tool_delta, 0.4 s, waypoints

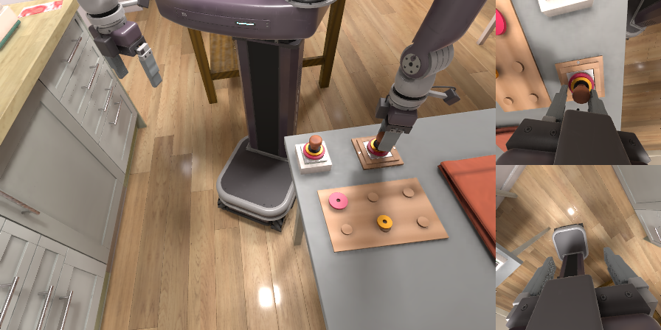R -299 373 531, 0 100 0, -91 0 41, 94. L 295 540 426, 0 100 -3, 26 3 96, 41. Base. Camera 605, -8 82 56, 100 10 0

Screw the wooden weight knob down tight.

R500500500 L500500501499497417499 B500500500
